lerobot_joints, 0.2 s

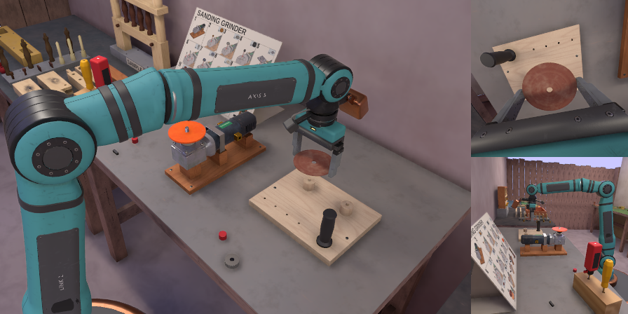R joints -18 6 93 0 81 -13, 688 198 161, 0 0 -100, -52 86 0, 101. Base. Camera 341 -538 810, 16 76 -63, 98 -20 0
{"j1.pos": -17.6, "j2.pos": 6.1, "j3.pos": 92.9, "j4.pos": -0.2, "j5.pos": 81.0, "j6.pos": -13.4, "grip.pos": 92, "forward.pos": 0.0, "left.pos": 0.0, "turn_left.pos": 0.0}

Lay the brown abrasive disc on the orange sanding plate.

{"j1.pos": -22.2, "j2.pos": 2.1, "j3.pos": 95.5, "j4.pos": 0.0, "j5.pos": 82.5, "j6.pos": -8.8, "grip.pos": 90, "forward.pos": -0.1, "left.pos": 0.0, "turn_left.pos": 0.0}
